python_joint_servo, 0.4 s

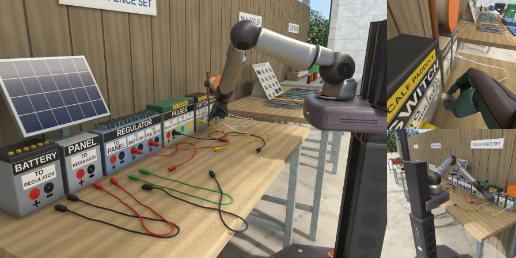R joints -13 71 -49 98 3 3 119, 548 -327 57, 52 -19 -84, -35 -93 0, 3, tips 16 33 124, 16 58 126, 7 45 63, -10 43 56, -22 42 51. Torso joints 743. Base. Camera 356 1156 425, 18 -94 -27, -98 -19 0
arm.servo_j([-0.221, 1.240, -0.858, 1.709, 0.053, 0.045, 2.071])
arm.gripper.move(0.003)
arm.move_thumb(0.016, 0.033, 0.124)
arm.move_index(0.016, 0.058, 0.126)
arm.move_middle(0.007, 0.045, 0.063)
arm.move_ring(-0.010, 0.043, 0.056)
arm.move_little(-0.022, 0.042, 0.051)
torso.move(0.743)
base.move(0.000, 0.000, 0.000)

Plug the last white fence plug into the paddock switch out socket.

arm.servo_j([-0.219, 1.241, -0.859, 1.689, 0.054, 0.060, 2.070])
arm.gripper.move(0.000)
arm.move_thumb(0.018, 0.047, 0.120)
arm.move_index(0.018, 0.044, 0.121)
arm.move_ring(-0.010, 0.042, 0.056)
arm.move_little(-0.021, 0.041, 0.051)
